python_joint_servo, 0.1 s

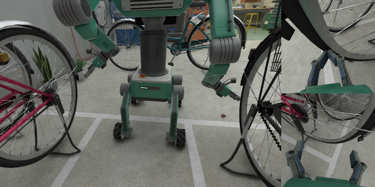R joints 77 -7 8 138 57 85 56, 144 -392 423, 26 -73 -64, -94 -33 0, 116. L joints 46 3 -6 97 59 68 57, 25 537 246, 4 86 -50, 100 -4 0, 0. Torso joints 11. Base. Camera 907 103 724, -86 -18 -47, -19 98 -3
right.servo_j([1.347, -0.114, 0.138, 2.400, 0.996, 1.491, 0.974])
right.gripper.move(0.116)
left.servo_j([0.799, 0.057, -0.112, 1.694, 1.033, 1.192, 1.002])
left.gripper.move(0.000)
torso.move(0.011)
base.move(0.000, 0.000, 0.000)

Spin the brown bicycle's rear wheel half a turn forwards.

left.servo_j([0.832, 0.054, -0.118, 1.843, 1.064, 1.284, 1.090])
